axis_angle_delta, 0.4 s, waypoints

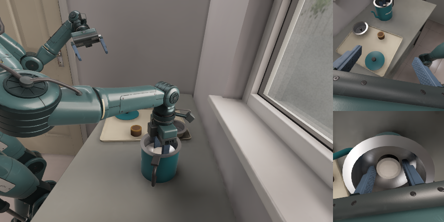R 423 -508 819, 0 0 -100, -38 -93 0, 58. L 445 -10 1049, -6 -77 -64, -91 30 -27, 110. Base. Camera 102 -804 1200, 66 59 -46, 70 -71 9

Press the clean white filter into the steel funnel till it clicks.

right position: 0.0 0.0 1.0; rotation: 0.20 0.98 -0.03 0.3; gripper: 5.8
left position: 0.0 0.0 -0.1
base: 0.0 0.0 0.0
